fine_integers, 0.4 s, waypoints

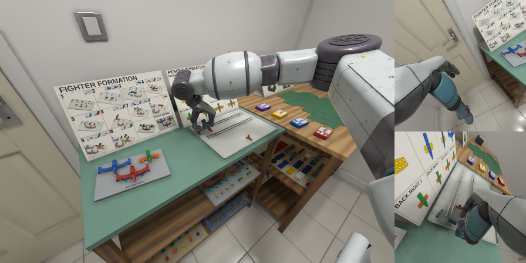R 728 -393 37, 1 12 -99, -12 -99 -12, 0, tips 24 44 134, 27 73 135, 8 54 93. L 541 346 244, 0 0 -100, -100 0 0, 119, tips 22 14 152, 30 -130 154, 6 -130 154. Base. Head -34 36. Camera 250 -49 448, 68 -45 -58, -55 -83 0
72848,-39346,3750,-30153,1866,-72,0,2380,4407,13358,2683,7265,13531,808,5414,9274,54072,34554,24370,22212,-22206,-1,11900,2155,1359,15193,2991,-12961,15359,582,-13013,15448,0,0,0,-5872,6234

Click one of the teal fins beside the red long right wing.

74068,-38957,1750,-30152,1865,-71,0,2396,4417,13264,2730,7213,13553,799,5412,9281,54171,34508,24382,22207,-22204,1,11900,2155,1359,15193,2991,-12959,15360,582,-13012,15448,-2,22,-1,-5847,6237
